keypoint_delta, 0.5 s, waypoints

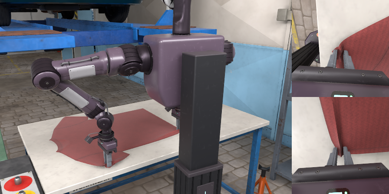R 197 667 1478, 0 100 1, -52 -1 85, 16. L -178 667 1108, 0 100 0, -52 0 85, 17. Base. Camera 681, 0 30 95, 100 0 0

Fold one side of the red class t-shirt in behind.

R496502508495500506505501489 L496502507504501492493501510
